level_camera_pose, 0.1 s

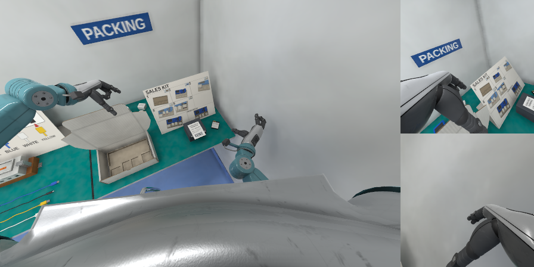R 201 490 340, -9 50 86, 84 -43 34, 96, tips 15 -12 123, 21 106 124, 4 106 125. L -345 402 390, 39 91 14, 9 11 -99, 65, tips 15 8 124, 15 -101 125, 6 -43 74. Base. Head -6 59. Camera 795, 0 86 51, 100 0 0
R550623335491550586584457534096t500500500i500500500m500500500 L414600347539591514509511401065t500500500i500500500m500500500 B500500500 E500500

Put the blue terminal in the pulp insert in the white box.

L413601347540591514509511401066m500499501 B487539476
